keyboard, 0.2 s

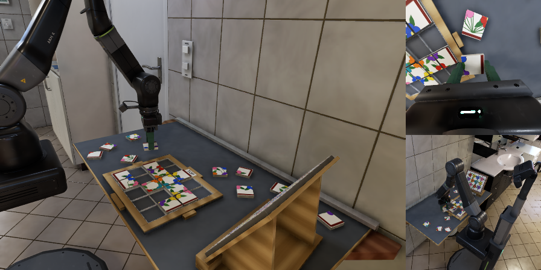R -183 419 871, 0 100 0, -31 0 95, 51. Base. Camera 500, 2 40 92, 100 -4 0

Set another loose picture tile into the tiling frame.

> a10 f7 s50 q8 j1 x5
